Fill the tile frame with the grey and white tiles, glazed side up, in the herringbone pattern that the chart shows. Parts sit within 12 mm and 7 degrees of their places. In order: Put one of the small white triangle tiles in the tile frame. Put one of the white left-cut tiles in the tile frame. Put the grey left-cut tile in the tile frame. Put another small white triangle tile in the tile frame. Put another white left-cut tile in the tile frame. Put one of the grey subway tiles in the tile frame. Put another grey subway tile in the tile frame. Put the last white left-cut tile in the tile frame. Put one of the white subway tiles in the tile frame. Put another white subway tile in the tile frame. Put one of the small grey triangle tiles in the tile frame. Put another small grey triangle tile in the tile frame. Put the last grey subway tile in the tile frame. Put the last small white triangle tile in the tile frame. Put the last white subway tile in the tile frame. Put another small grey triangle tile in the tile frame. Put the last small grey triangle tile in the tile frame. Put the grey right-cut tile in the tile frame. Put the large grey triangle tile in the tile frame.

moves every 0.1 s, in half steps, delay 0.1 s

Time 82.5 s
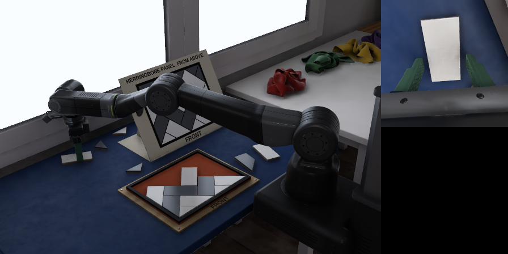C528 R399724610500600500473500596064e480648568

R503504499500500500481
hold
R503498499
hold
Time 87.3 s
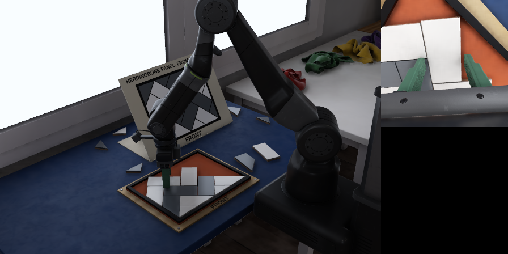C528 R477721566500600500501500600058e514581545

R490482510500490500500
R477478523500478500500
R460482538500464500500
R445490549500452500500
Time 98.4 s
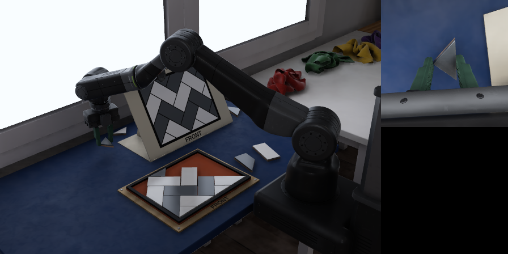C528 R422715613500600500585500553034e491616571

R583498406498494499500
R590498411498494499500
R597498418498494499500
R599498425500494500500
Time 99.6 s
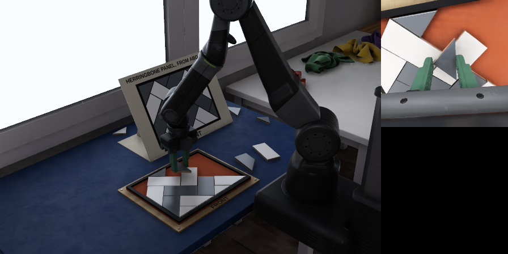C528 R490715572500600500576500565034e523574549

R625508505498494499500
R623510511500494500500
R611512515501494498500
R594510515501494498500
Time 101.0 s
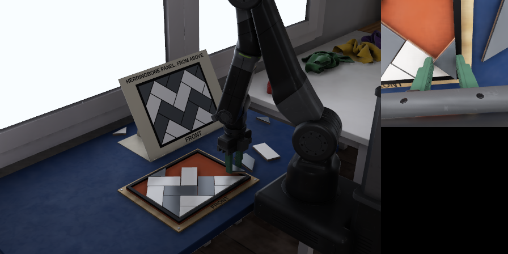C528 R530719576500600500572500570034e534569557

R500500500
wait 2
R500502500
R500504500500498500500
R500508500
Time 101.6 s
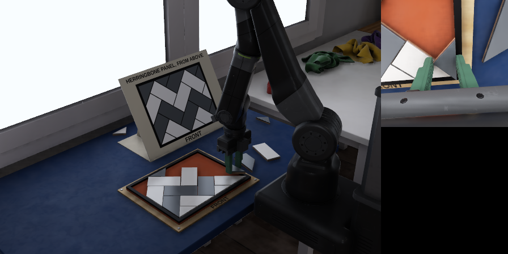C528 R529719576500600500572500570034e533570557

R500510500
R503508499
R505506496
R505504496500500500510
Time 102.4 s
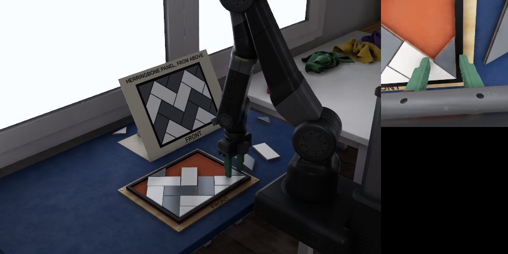C528 R530721576500600500571500570044e530572558

hold
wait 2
R500496500
R501490503502498501528
R501482520502492504500
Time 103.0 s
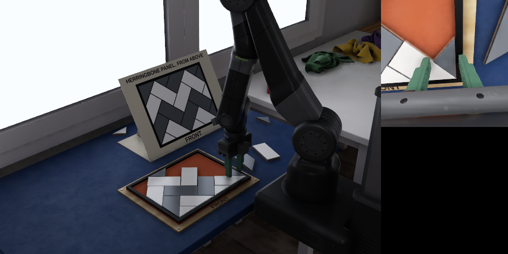C528 R530721576500600500571500570042e530572558

R504478541504486505500
R512482571506476509500
R523488591509468511500
R533494590510466514500
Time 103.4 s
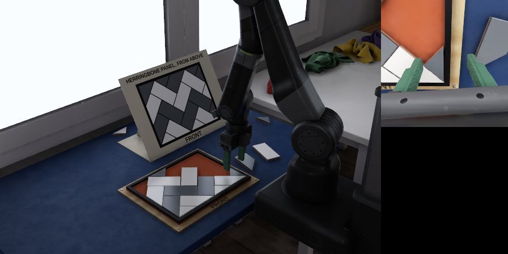C528 R531717585496600503563501578070e538569562

R537496581510468514500
R540498576508470513500
R544500571507470512500
R546500568507470512500
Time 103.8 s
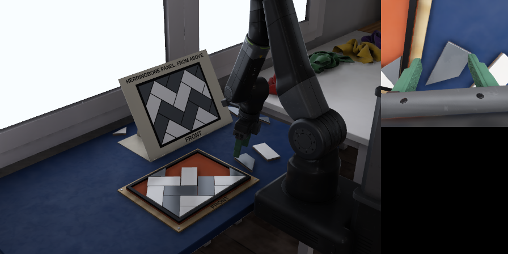C528 R538716603484599506542501591070e549569575

R550498568505466513500
R558498578506462516500
R566498588504458519500
R569498590503456521500
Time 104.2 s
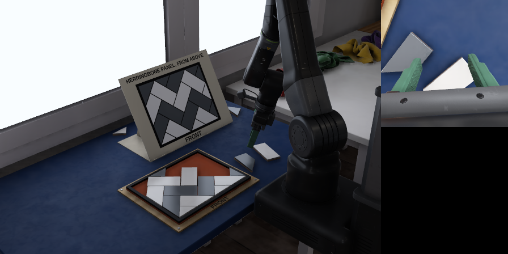C528 R550716619472596505518500598070e563571588

R566498591501456520500
R564498592499456519500
R557498594498456518500
R546498599496458519500
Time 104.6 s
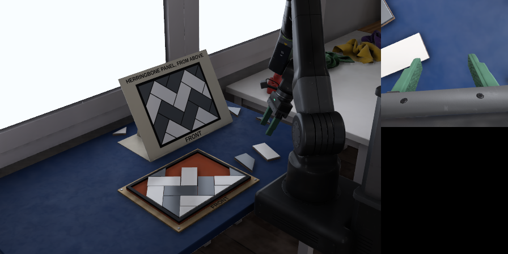C528 R564716640457590493485501599070e578579603

R530496602494458520500
R507496604492458519500
R479496602492458516500
R449496593492462516500
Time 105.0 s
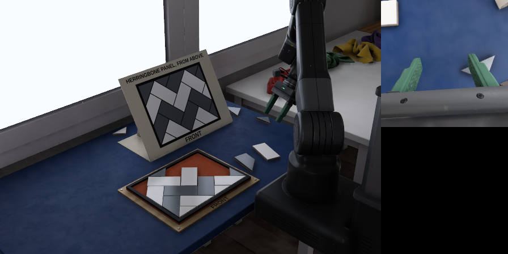C528 R572715663450582473453500588070e585595620

R423496581491468513500
R405498568493476510500
R396498557497486505500
R390500548
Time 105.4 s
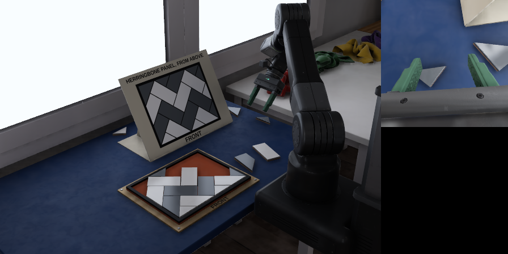C528 R557715682452575455433501574070e576615633

R384504542501500503500
R383508537
R387512532
R397512524
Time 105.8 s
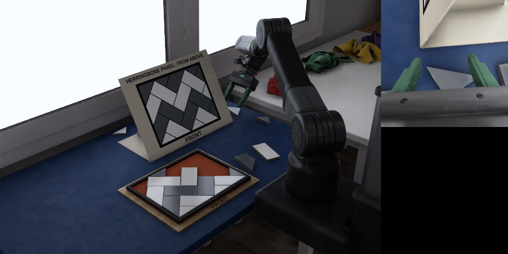C528 R533716692452574453430500572070e563628637

R416512518
R443506509
R468502505
R486500500
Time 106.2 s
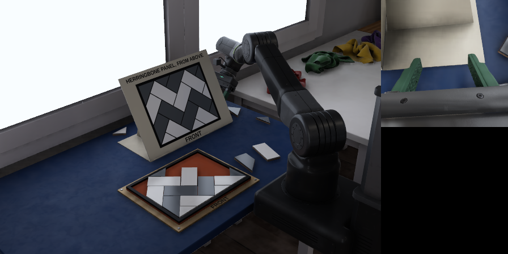C528 R515719697452574453431500572070e554638638

hold
hold
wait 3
R499496497
hold
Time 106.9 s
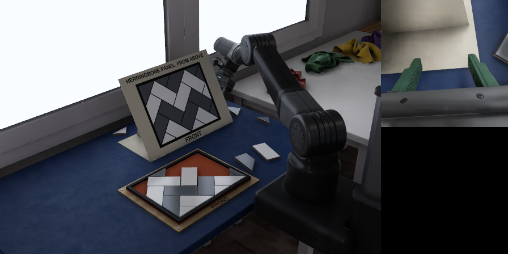C528 R513719697451574454431500572070e553639638

R501496496
hold
hold
R496506495
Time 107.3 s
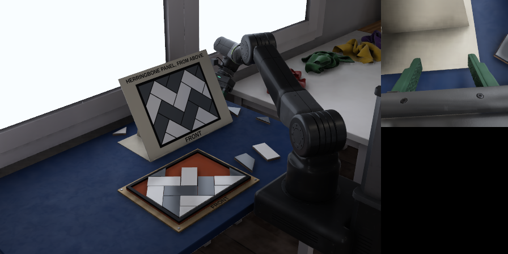C528 R513719697451574454431500572070e553639638

R491512492
R489518488
R490520486
R492518487
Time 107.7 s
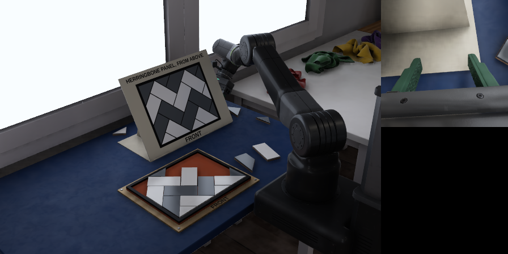C528 R512721696451574454431500572070e552639638

R492512490
R495510494
R496510495
R496508492
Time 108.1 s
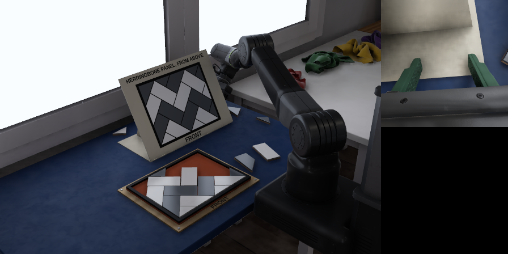C528 R510725694451574454431500572070e551640638

R489508488
R480508477
R471508468
R462508457
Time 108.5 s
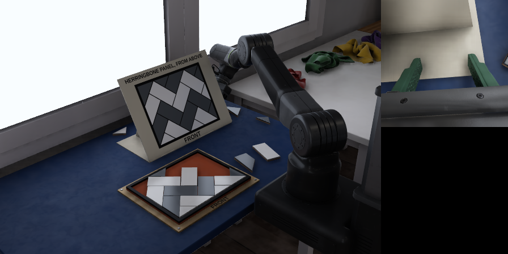C528 R509725693451574454431500572070e550639637

R453506449
R444506443
R442506439
R440506435
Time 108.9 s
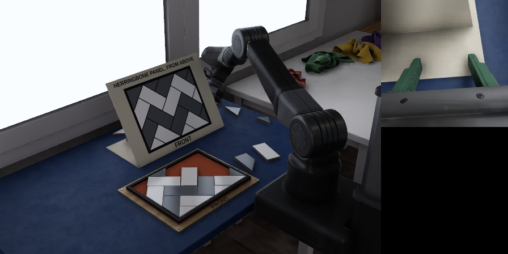C528 R499725684451574454431500572070e544631633

R440506435
R441506438
R441506438
R441506438
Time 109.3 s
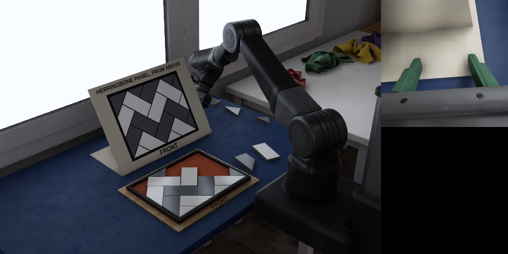C528 R487725671451574454431500572070e537624627

R442506436
R440506435
R440506435
R442506436
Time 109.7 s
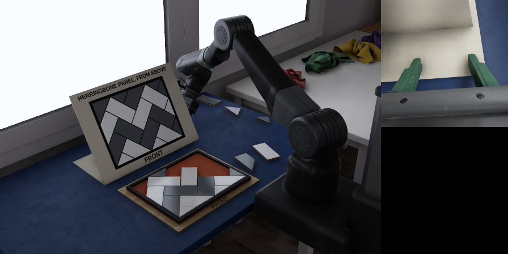C528 R474725659451574454431500572070e530619620

R441506438
R441506438500500500500
R442506436
R442508436
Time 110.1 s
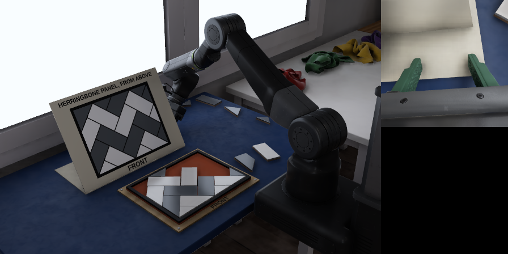C528 R462725647451574454431500572070e522616614

R442506436
R442506436
R442508436
R442506436
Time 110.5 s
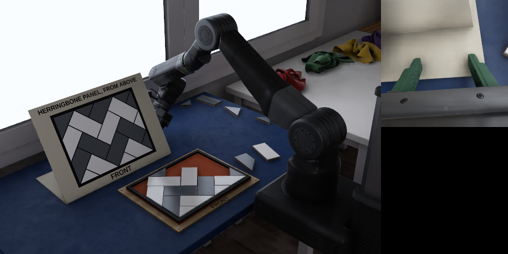C528 R450725634451574454431500572070e515614606

R442506436
R441508438
R442508439
R447508442
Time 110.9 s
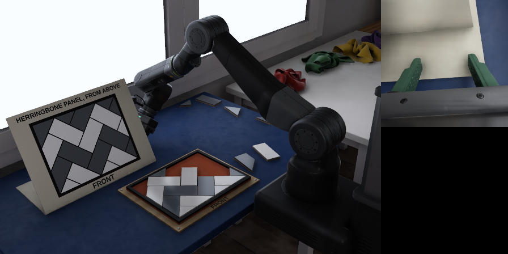C528 R437725622451574454431500572070e509614599

R452508446
R459506453
R468506461
R479508474
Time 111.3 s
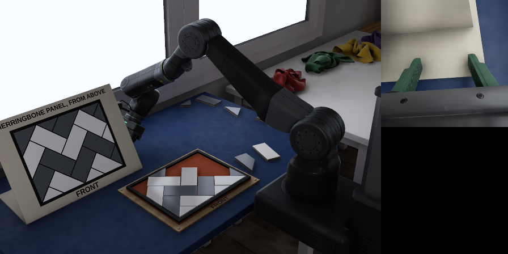C528 R427725612452574454431500572070e503615592

R487506484
R496500492
R503492499
R511482505
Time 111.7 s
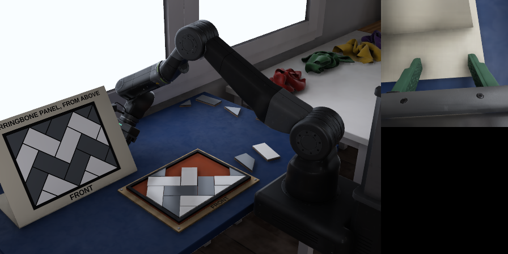C528 R424725609452574454431500572070e502615590

R515474510
R514474512
R510478510
R508486506
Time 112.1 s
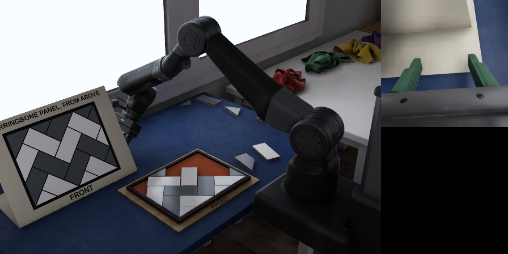C528 R426721610451574454431500572070e504612590

R505492503
R504494501
R503496499
hold
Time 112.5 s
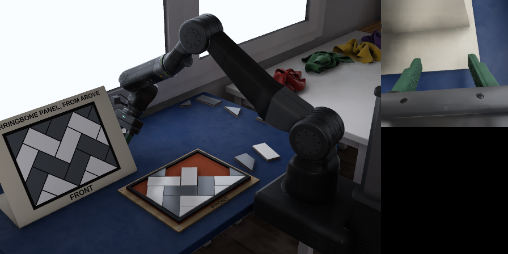C528 R427719611452574454431500572070e505610591

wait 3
R502500501
hold
hold
R503498499
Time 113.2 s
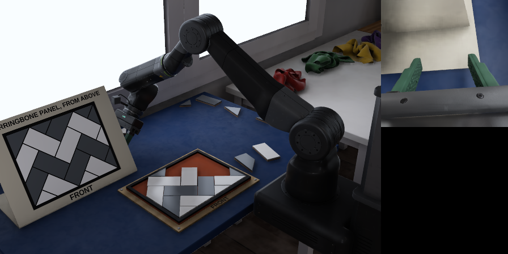C528 R427719612452574454431500572070e505610591

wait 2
R503494499
R505490503500500500494
R515484517502506497500
R526480532503512495500
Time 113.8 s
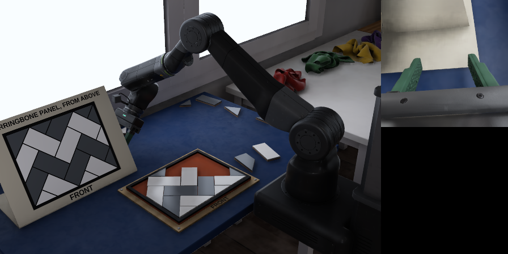C528 R428718612452575454431500573070e506610591

R544482556507522493500
R560490579510530490500
R571496592510532485500
R576500598510534482500
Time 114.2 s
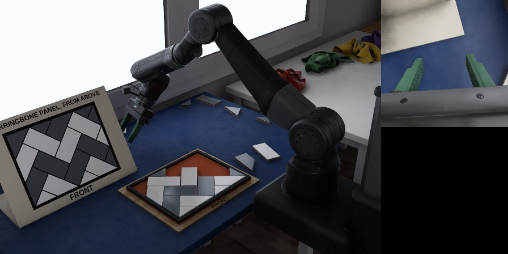C528 R438715627450580468446500584064e512604593

R578502599510538482500
R578502599507538483500
R578502599507536483500
R580502600506536480500
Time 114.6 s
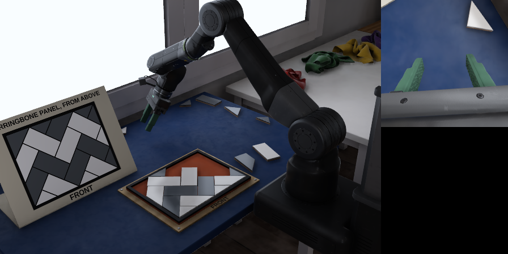C528 R455715649454588485471501596064e520600598

R581500598504538481500
R579502597504538481500
R580502596502536479500
R580500596501536481500
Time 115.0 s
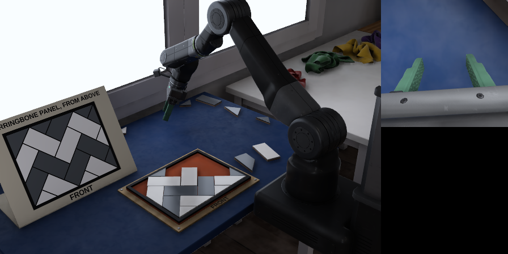C528 R473716670465594499499501600064e526602605

R581500594499538480500
R581502594498538482500
R581502594496536481500
R581502594496536481500
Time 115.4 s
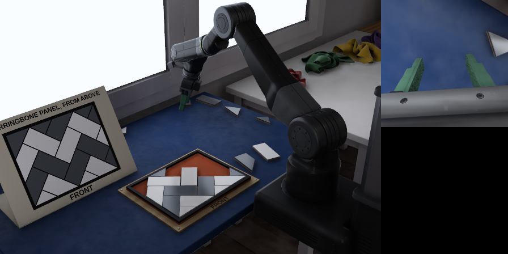C528 R491716692480598505527501596064e531608614

R578506592495536482500
R577508589492536483500
R571508580493532486500
R560508568493528488500
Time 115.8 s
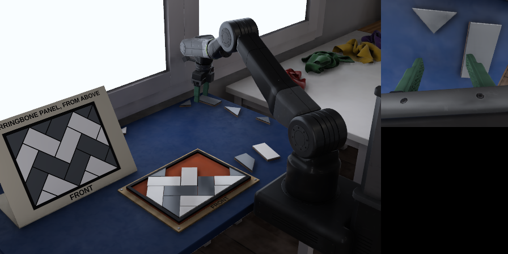C528 R508718712494600503552501585064e535623625

R543506546496520492500
R526504525497512493500
R512498508499506497500
R502498501
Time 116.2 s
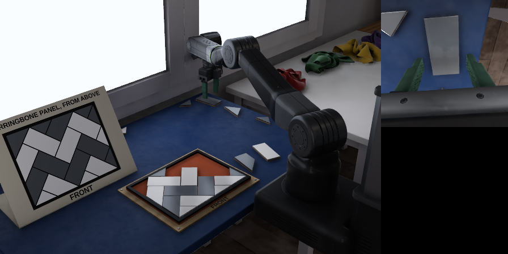C528 R516719721500600500563500578064e538640633

hold
hold
hold
hold
R499498494
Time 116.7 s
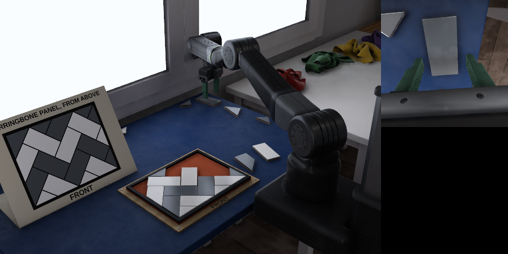C528 R516719722500600500563500578064e538641633

hold
R498496496
hold
hold
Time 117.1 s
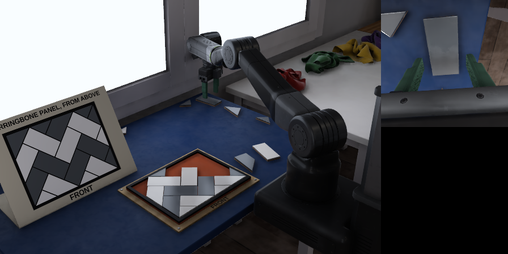C528 R516719721500600500563500578064e538641633

hold
R501510496
R499522494
R498526496
R499522497
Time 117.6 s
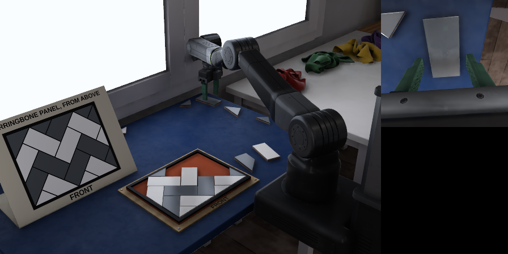C528 R516722721500600500563500578064e538642633

R501516498
R501508498500500500481
hold
hold
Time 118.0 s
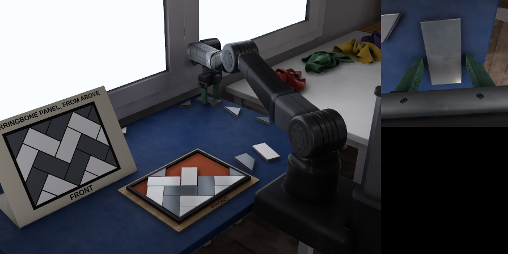C528 R516726721500600500563500578064e538644634

R501496496
hold
hold
R499496497
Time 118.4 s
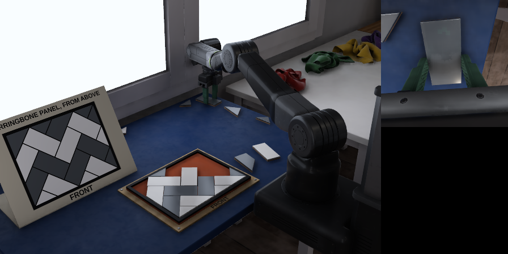C528 R516726721500600500563500578050e538644634

R499488497500500500494
R500476493
R500460476500496500500
R500450454500494500500
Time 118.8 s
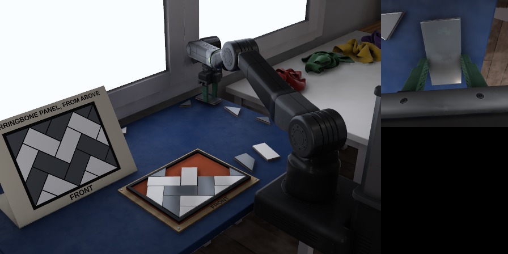C528 R516723720500600499563500578050e538642633

R500454425500490500500
R501470399500486500500
R501484382500484500500
R502492373500484500500
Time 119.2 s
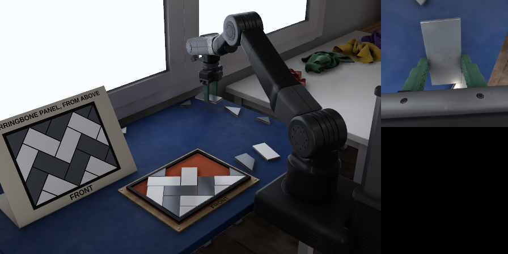C528 R516715703500600500556500583050e538618624

R503498371498484499500
R502498373498484499500
R502498373498484499500
R502498373498482499500
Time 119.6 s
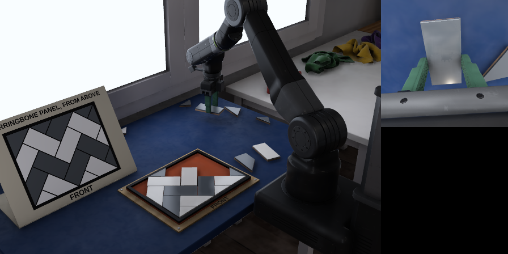C528 R516715675500600500545500589050e538597610

R500498372500482500500
R500498372500484500500
R502498373498484499500
R502498373498482499500
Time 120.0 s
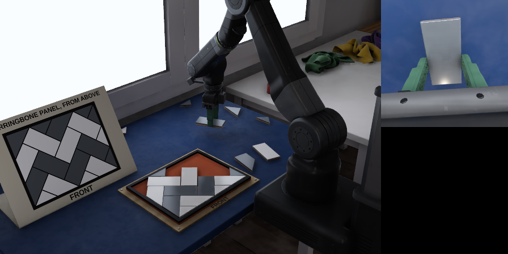C528 R516715647500600501533499594050e538585595

R502498373499482502500
R502498373499484502500
R502500376498484499500
R501502375498482499500
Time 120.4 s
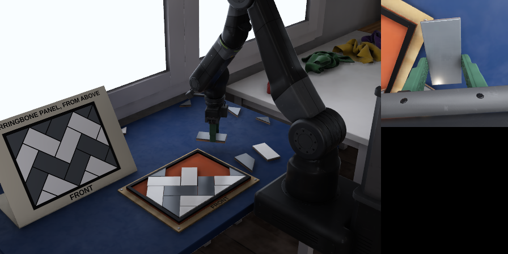C528 R516715619500600500520500598050e537576580

R501506375499482502500
R502510376499484502500
R502512387500486500500
R502510405500488500500
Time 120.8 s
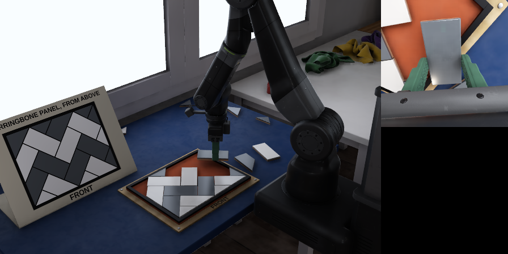C528 R516717592500600501507499600050e534572566

R502508433497490501500
R501504460497494501500
R500502483
hold
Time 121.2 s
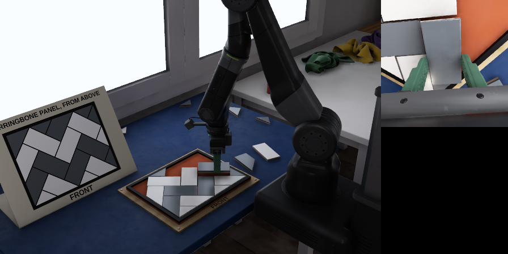C528 R516718579500600500501500600050e531571557

R501500498
hold
hold
R499502502
R499508502
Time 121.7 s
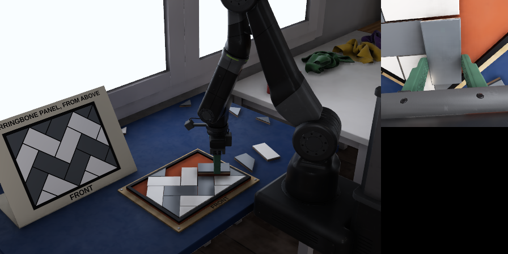C528 R516719579500600500501500600050e530571556

R499510502
R502510501
R503506499
R504504498500502500510
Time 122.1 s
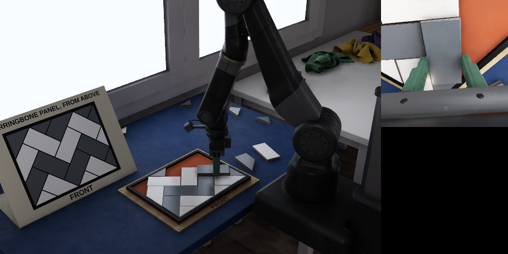C528 R516721579500600500501500600050e528573558

R504502498500500500508
hold
R501498498
hold
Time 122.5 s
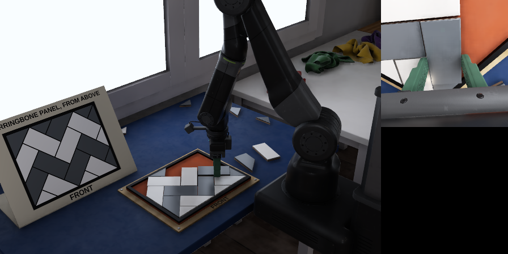C528 R516722579500600500501500600050e527574558

hold
hold
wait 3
R503500502
hold
